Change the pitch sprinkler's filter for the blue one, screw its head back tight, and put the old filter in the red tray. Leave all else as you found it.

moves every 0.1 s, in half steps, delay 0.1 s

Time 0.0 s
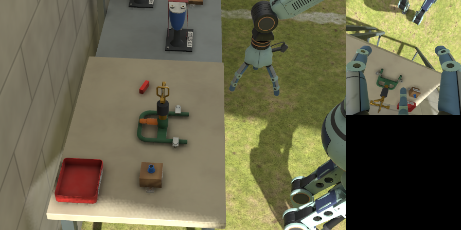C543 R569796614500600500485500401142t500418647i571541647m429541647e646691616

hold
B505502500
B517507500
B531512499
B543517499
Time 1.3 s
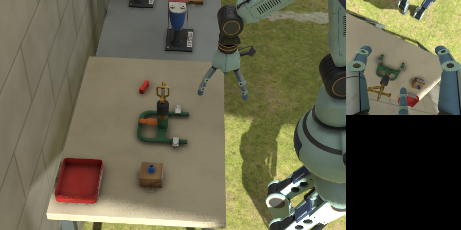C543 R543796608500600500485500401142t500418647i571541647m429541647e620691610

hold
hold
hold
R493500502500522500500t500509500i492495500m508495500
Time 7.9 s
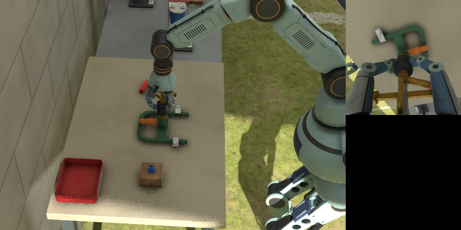C543 R493824615500600500425500566035t500475646i523511646m478514645e569718612

R499498504499394502500
R499498504499394502500
R497498503500396500500i471485482m525485486
R497498503500394500500
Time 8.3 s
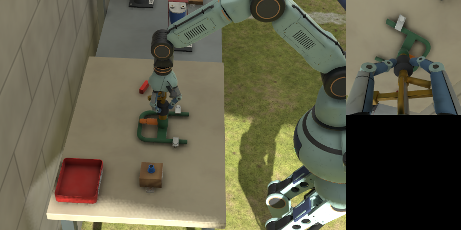C543 R494824615501600500400501495035t500475646i523511646m478514645e569718612

R497498503499394502500
R497498503499396502500
R497498503499394502500i470486482m524484486
R495498502499396502500
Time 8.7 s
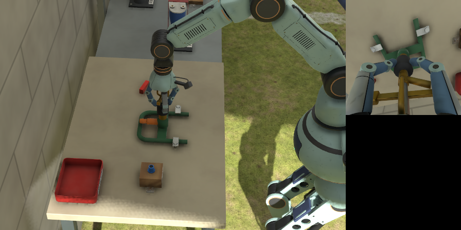C543 R494824616501600500427500432035t500475646i523511646m478514645e569718612

R495498502499396502500
R495498502499394502500
R496498501499394502500
R496498501499396502500
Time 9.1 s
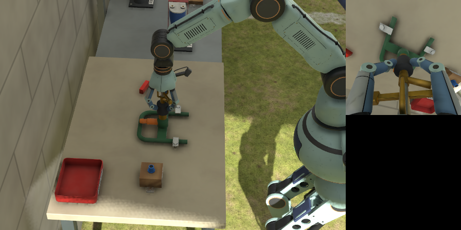C543 R494824616500600500505500400035t500476646i522512646m477514645e569718612

R496498501499394502500
R496498501499396502500
R496498499499396502500t500523489m524483486
R496498499499394502500
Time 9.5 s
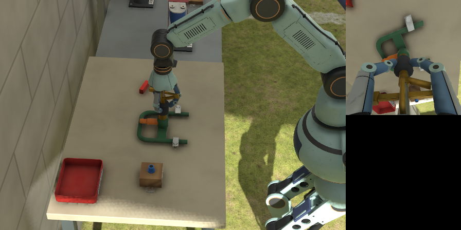C543 R494823616500600500567499426035t500476646i522512646m477514645e569718613

R496496499499402502500t500518492i477487487m519487490
R498496499502438501500t500506498i492495497m507495498
R498494499502478501500t500499500i501500500m500501500
Rt500497500i503501500m498502500
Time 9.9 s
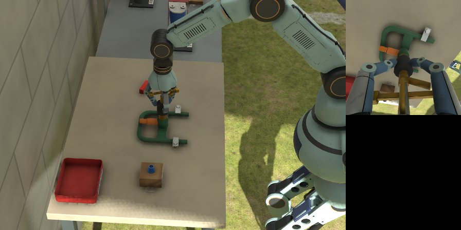C543 R493823616500600500596500473038t500475646i523513646m475515646e569718612

Rt500496500i504502500m497502500
Rt500486500i511507500m489506500
Rt500488500
R500500500t500492500m494503500
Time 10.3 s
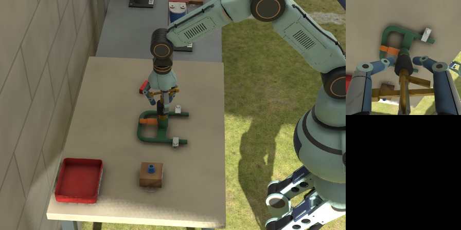C543 R493823616500600500596500473055t500465646i530517647m469519646e569718612

Ri502502500
R500488500500494500500
R503472499500486500500
R503446499500488500500
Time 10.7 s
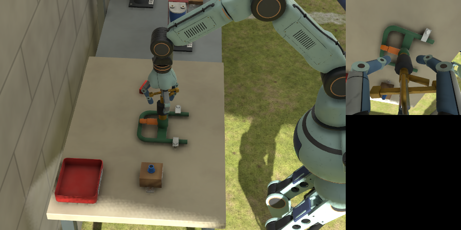C543 R493821616500600500597500476064t500461646i535520647m465520646e570717612

R500420500
R500416500498510499500
R500432500498526499500
R500458500500554500500
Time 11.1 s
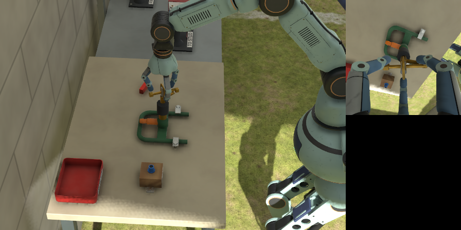C543 R493805616500600500597500474064t500461646i535520647m465520646e575713612

R498484499501582498500
R500498500501598498500
R499502502500602500500
R500500500500602500500
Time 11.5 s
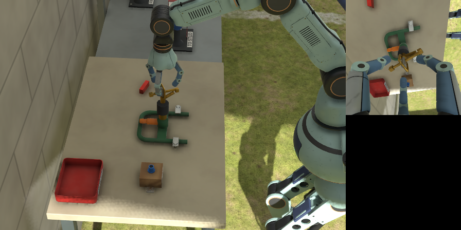C543 R493801616500600500564500423064t500461646i534520647m465520646e576712612

R500500500500602500500
R500500500501602498500
R500500500501602498500
R500502500500602500500
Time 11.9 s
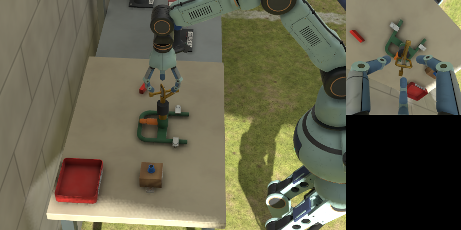C543 R493801616500600500482500402064t500461646i534520647m465520646e576712612

R500500500500600500500
R500500500500602500500
R500500500500602500500
R500500500500604500500
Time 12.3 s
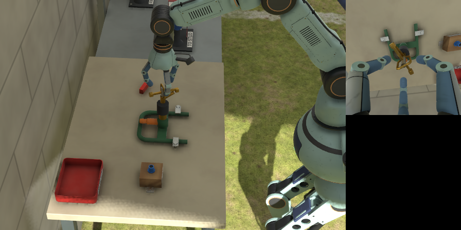C543 R493801616500600500425500434064t500461646i534520647m465520646e576711612

R500500500500602500500
R500500500500602500500
R500500500500602500500
R500500500500600500500
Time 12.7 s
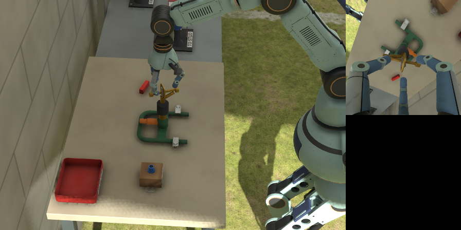C543 R493801616500600500401500515064t500461646i534520647m465520646e576711612

R500500500500602500500
R500500500498602499500
R500500500498602499500
R500500500501602498500
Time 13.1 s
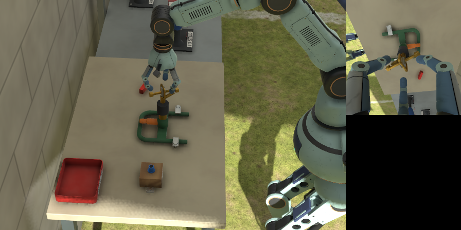C543 R493801616500600500432500573064t500461646i534520647m465520646e576711612

R500500500501602498500
R500500500500602500500
R500500500500602500500
R500500500500602500500
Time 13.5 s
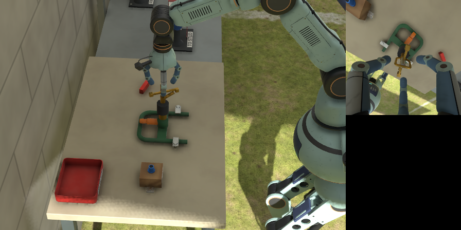C543 R493801616500600500512500599064t500461646i534520647m465520646e576712612

R500500500502600501500
R500516500502582501500
R500540500500556500500t500502500i498498500m501499500
R500566500500530500500i496497499m503498500
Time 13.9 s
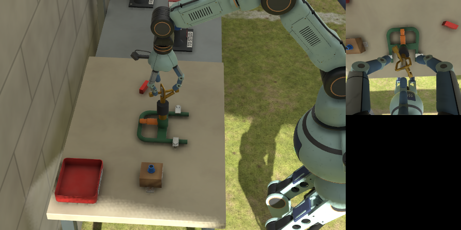C543 R493804616500600500563500577064t500461646i534520647m465520646e576712612

R500582500500510500500t500501500i499499500m500500501
R500580500t500504500i496498500m504498500
R500562500500500500500t500504500i496498500m504498500
R500536500t500504500m504497500
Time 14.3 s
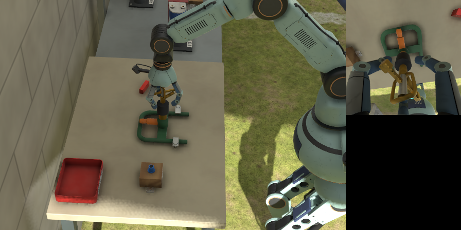C543 R493821616500600500570500571055t500465646i530517646m469518646e570717612

R500514500t500501500i499500500m501499500
R500502500t500507498i491495497m509495497
Rt500501500i499499500m501499500
Rt500507499i492495498m509495498
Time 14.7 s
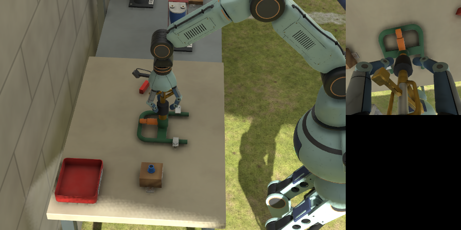C543 R493823616500600500570500571044t500470645i525515645m474515645e569718612

Rt500502501i499499501m502499501
Rt500503501i498499501m499501501
Rt500501500i498499500m503498500
Rt500511496i485492494m516491494
Rt500520491i475486486m526485486
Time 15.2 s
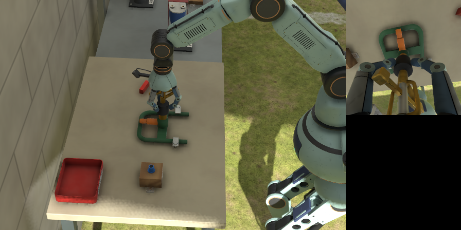C543 R493823616500600500570500572039t500473646i523513646m475514646e569718612

Rt500522489i473484483m528484483
R500500500500498500500t500521490
R500498500500468500500m527485484
R500498500500426500500
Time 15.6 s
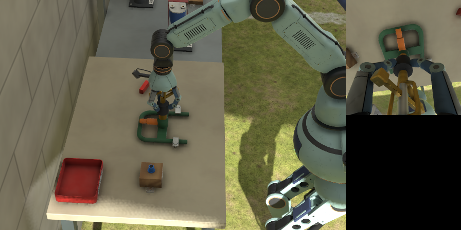C543 R493824616500600500567500574035t500475645i521512645m477513645e569718612

R500498500500400500500
R500498500500394500500
R500498500499394502500
R502498501499394502500
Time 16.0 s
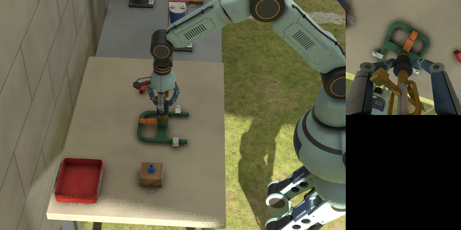C543 R493823616500600500491500600035t500475645i521512645m477513645e569718612

R501498503500394500500
R499498502500394500500
R499498502500394500500
R501498503500394500500
